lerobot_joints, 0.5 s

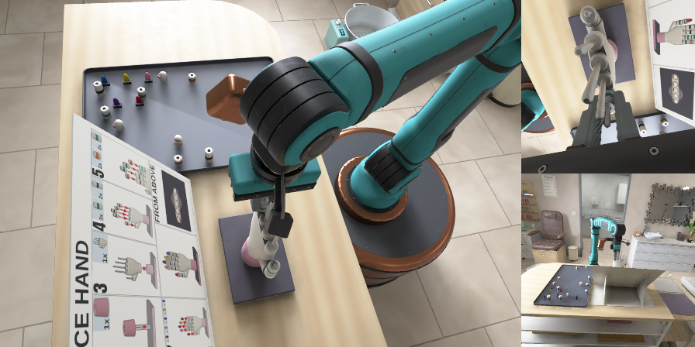R joints -19 -2 92 0 90 111, 602 192 198, 0 0 -100, 100 -3 0, 16. Camera 723 382 692, -23 -42 -88, -96 26 12
{"j1.pos": -19.5, "j2.pos": -2.0, "j3.pos": 91.7, "j4.pos": 0.1, "j5.pos": 90.3, "j6.pos": 111.5, "grip.pos": 14}

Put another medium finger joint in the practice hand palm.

{"j1.pos": -19.5, "j2.pos": -2.0, "j3.pos": 91.7, "j4.pos": 0.1, "j5.pos": 90.4, "j6.pos": 111.0, "grip.pos": 32}
